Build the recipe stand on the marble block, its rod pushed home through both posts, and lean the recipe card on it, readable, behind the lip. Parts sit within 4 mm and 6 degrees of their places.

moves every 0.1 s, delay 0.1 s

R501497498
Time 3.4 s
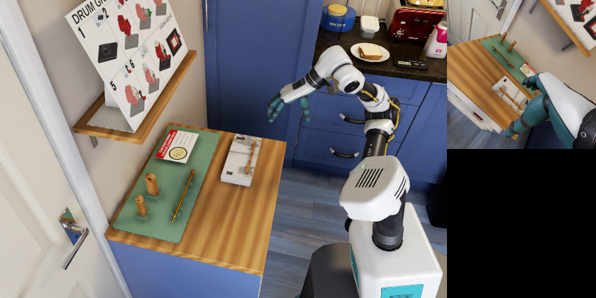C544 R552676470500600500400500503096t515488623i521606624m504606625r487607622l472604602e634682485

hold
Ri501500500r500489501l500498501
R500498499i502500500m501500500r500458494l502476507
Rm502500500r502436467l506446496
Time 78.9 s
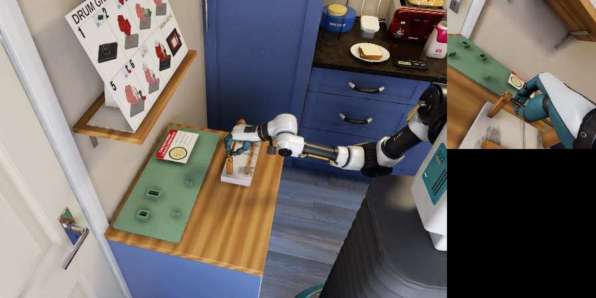C544 R506718474462592510411461522008t514532624i523555626m507555625r490543556l478542551e622702448

Rt501478500i500523500m500523500r500497503l501497503
Ri500523500m499523500r500498506l501498505
Rt500487500i499516500m500516500r500499504
Rm500507500r500500503l500500502
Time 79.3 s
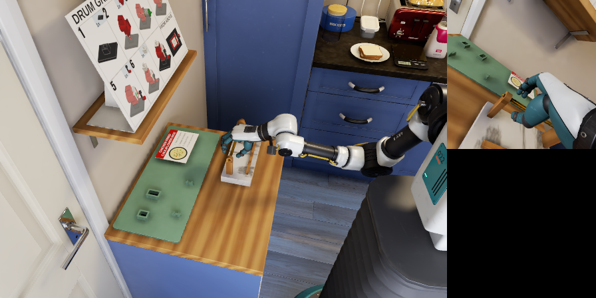C544 R506718474462592510411461522046t515515625i524576626m507576625r490540559l479539554e622702448

Ri500503500r500500502l500500503
Rr500500502
Rr500500502l500500503
Rr500500502
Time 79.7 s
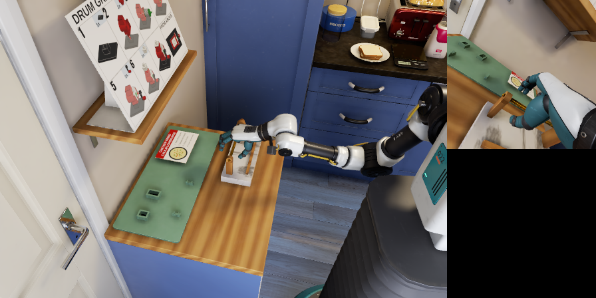C544 R506718474462592510411461522058t515510625i523583626m507583625r490540563l478539558e622702448

Rr500500502
R502496498r500500502l501500501
R504491498
R506483499500501499500
R510474502499502498500
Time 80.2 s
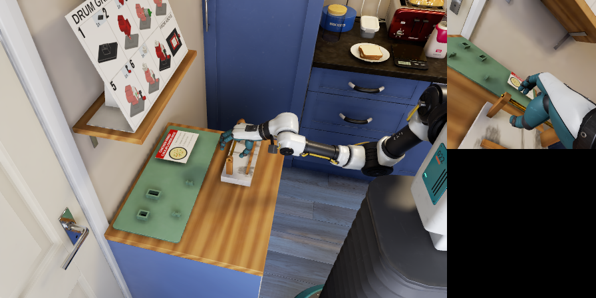C544 R508716474462592510411461522058t515510625i523583626m507583625r490540566l479539560e623702449

R509473511498505496500
R505481524496509493500
R502489533495512491500
R502492537495514490500
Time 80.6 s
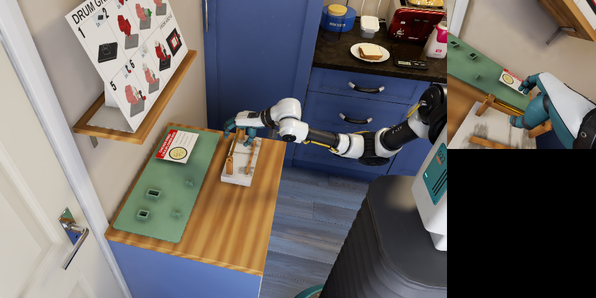C544 R511707481470595509411469533058t515510625i523583626m507583625r490540566l479539560e622698457

R502493534495514491500
R502492530496512492500
R503493524497510494500
R503495515498507496500
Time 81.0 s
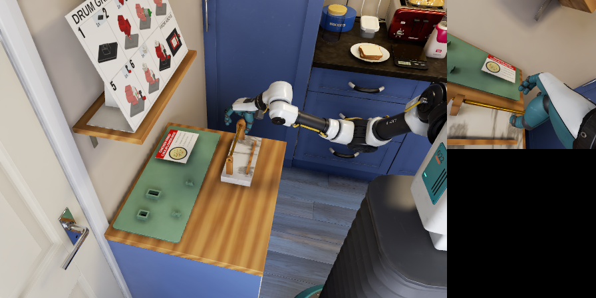C544 R512705496484599506416483551058t515510625i523583626m507583625r490540566l479539560e615692465

R502497507499504497500
R501497502
hold
hold
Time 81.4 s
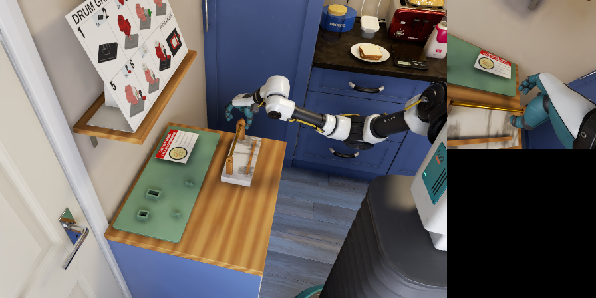C544 R513704499488599505418487556058t515510625i523583626m507583625r490540566l479539560e612690467

B500499501
B499495505
B498490512
B497485518
B496480524
